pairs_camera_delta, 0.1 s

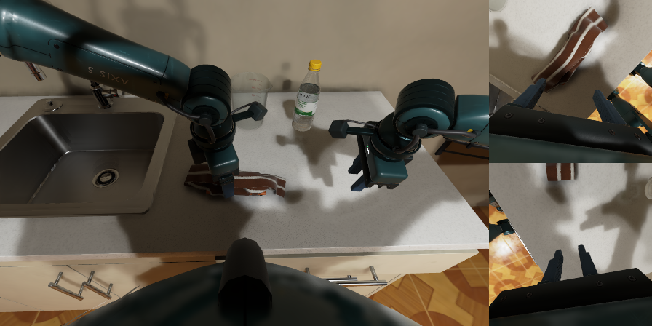R 236 32 489, 0 49 87, 9 -87 49, 30. L -49 18 484, 0 50 86, 33 81 -47, 91. Base. Head 0 48. Camera 1403, 0 -67 -74

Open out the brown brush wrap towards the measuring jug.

R: position x=+0 y=+0 z=+0 | L: position x=+5 y=+3 z=-3 | base forward=+4 left=+4 turn_left=+0.0 | head pan=+0.0 tilt=-0.1
